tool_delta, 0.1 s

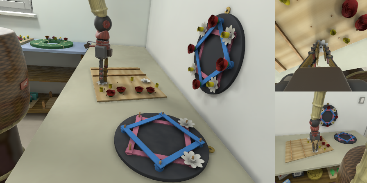R -157 344 856, 0 100 0, -9 0 -100, 14. Base. Camera 1161, 4 42 90, 100 -10 0

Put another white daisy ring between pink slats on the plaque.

R503505480500500500499
